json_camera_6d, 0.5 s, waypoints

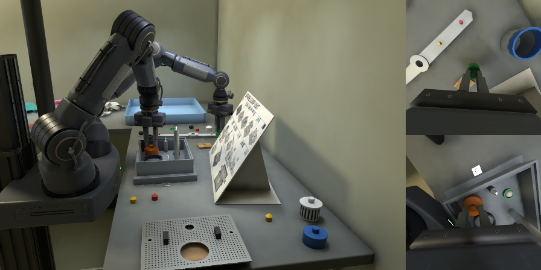R -200 32 1150, -1 95 30, 98 6 -17, 23. L 76 -25 1344, -1 95 30, 76 20 -61, 14. Base. Camera 451, 1 -95 -30
{"right": {"position": [-0.200, 0.032, 1.150], "rotation": [0.177, -0.295, 0.939, 0.984, 0.061, -0.166], "gripper": 0.023}, "left": {"position": [0.076, -0.025, 1.344], "rotation": [0.646, -0.223, 0.730, 0.763, 0.205, -0.613], "gripper": 0.014}, "base": [0.000, 0.000, 0.000]}

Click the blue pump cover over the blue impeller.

{"right": {"position": [-0.146, 0.014, 1.053], "rotation": [0.401, -0.314, 0.861, 0.916, 0.130, -0.379], "gripper": 0.040}, "left": {"position": [-0.032, -0.047, 1.247], "rotation": [0.647, -0.224, 0.729, 0.762, 0.206, -0.614], "gripper": 0.000}, "base": [0.000, 0.000, 0.000]}
